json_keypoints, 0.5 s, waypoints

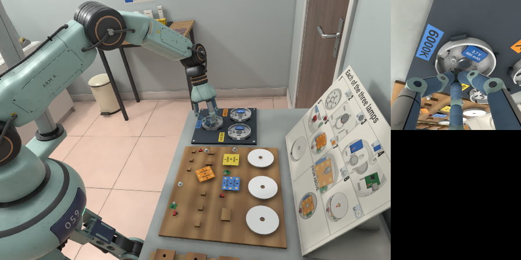R 410 420 37, 21 -32 -92, 98 9 19, 7, tips 0 -11 147, 10 6 147, -10 6 147. Base. Camera 592 -345 617, -24 75 -61, 97 20 -14
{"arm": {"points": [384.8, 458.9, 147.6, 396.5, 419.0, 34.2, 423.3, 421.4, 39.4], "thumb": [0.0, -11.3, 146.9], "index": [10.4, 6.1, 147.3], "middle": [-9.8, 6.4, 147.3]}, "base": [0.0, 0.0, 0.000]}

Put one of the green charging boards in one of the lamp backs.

{"arm": {"points": [384.8, 458.9, 143.1, 400.1, 419.3, 30.4, 419.7, 421.1, 34.3], "thumb": [0.0, -4.1, 143.3], "index": [1.0, 0.6, 141.9], "middle": [-1.7, 0.5, 142.3]}, "base": [0.0, 0.1, 0.000]}
